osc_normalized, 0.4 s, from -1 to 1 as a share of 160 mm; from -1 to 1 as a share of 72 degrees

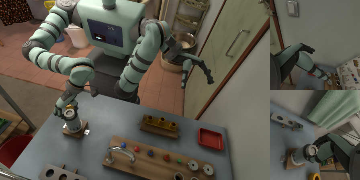R 540 35 142, 0 0 -100, 84 -54 0, 36, tips 12 15 105, 18 63 106, 3 63 105. L 392 460 354, 65 47 -60, 56 -83 -5, 81, tips 13 10 103, 18 -89 104, 3 -89 105. Base. Camera 788 353 689, -65 -15 -75, -32 94 9

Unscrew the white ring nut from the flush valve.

[-0.003, -0.004, -0.001, 0.002, 0.001, 0.343, 0.56, 0.011, 0.136, -0.033, -0.005, -0.075, -0.016, 0.000, -0.044, -0.005, -0.002, -0.002, 0.001, 0.000, 0.000, 0.000, -1.00, 0.000, 0.000, 0.000, 0.000, 0.000, 0.000, 0.000, 0.000, 0.000, 0.000, 0.000, 0.000]
